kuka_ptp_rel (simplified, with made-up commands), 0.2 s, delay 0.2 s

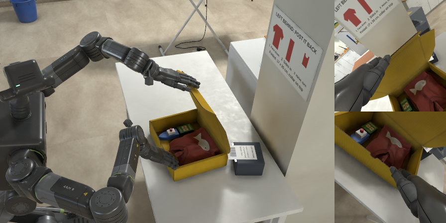R joints 112 45 -97 117 74 -76 68, 482 -136 69, -19 -1 -98, 97 12 -19, 30, tips 56 104 74, 27 144 97, 4 154 102, -18 145 98, -40 123 85. L joints 126 14 -86 78 71 -85 64, 612 5 290, 15 0 -99, -99 0 -15, 29, tips 56 -104 74, 27 -143 97, 4 -154 102, -17 -144 98, -39 -120 89. Torso joints 175. Base. Camera 311 -1066 1187, 19 73 -66, 97 -25 0

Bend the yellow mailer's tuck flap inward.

R: PTP_REL {A1 0.01, A2 0.07, A3 0.11, A4 1.23, A5 -0.19, A6 -0.43, A7 1.11}
R: GRIP(29.4)
L: PTP_REL {A1 0.10, A2 0.49, A3 0.19, A4 1.35, A5 0.04, A6 -0.50, A7 0.75}
L: SET_little({little_x -0.2, little_y -0.4, little_z -0.9})
